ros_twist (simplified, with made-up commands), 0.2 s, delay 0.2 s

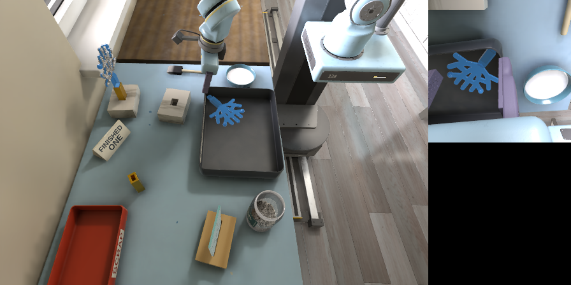R 313 -530 116, 1 -19 -98, -100 -6 0, 72. Base. Camera 865 -497 614, -51 0 -86, -2 100 1

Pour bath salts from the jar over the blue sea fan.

twist: {linear: {x: 0.216, y: 0.129, z: 0.041}, angular: {x: -0.04, y: 0.01, z: 0.22}}
gripper: {position: 0.072}
cmd_vel: {linear: {x: 0.000, y: 0.000}, angular: {z: 0.00}}
